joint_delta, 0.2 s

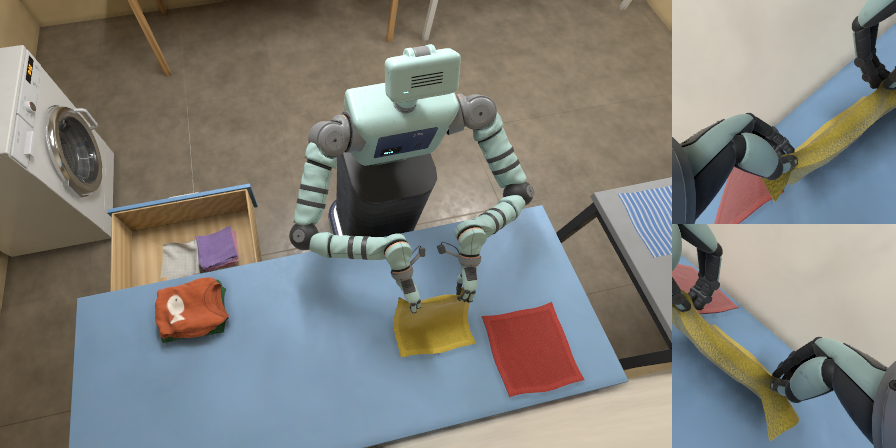R joints 55 38 -47 109 48 -94 96, 563 -81 925, 22 14 -97, 98 0 22, 0, tips 14 35 103, 18 47 105, 4 46 104. L joints 55 34 -44 107 47 -96 94, 568 67 926, 21 -14 -97, -98 0 -21, 1, tips 14 -35 103, 17 -49 105, 3 -48 104. Torso joints 236. Base. Camera 808 -386 2147, -42 10 -90, 22 98 0

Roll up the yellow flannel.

R488510510571497444537500t501516493i499488495m499497498 L487507510570496445535499t501486494i500511495m500505498 B500500500
